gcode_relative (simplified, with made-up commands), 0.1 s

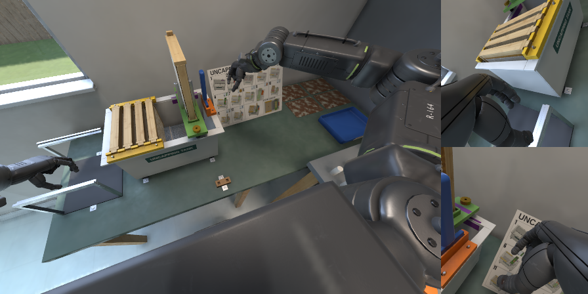R 581 -230 300, 0 35 -94, 100 0 0, 22, tips 13 15 105, 13 63 105, 6 36 62, -8 34 55, -18 33 50. L 424 361 227, 0 0 -100, -82 57 0, 42, tips 13 -12 104, 20 -67 106, 5 -67 105, -8 -33 56, -18 -33 50. Base. Head -19 57. Camera 119 -23 647, 51 -18 -84, -33 -94 0

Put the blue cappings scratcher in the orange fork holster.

M2
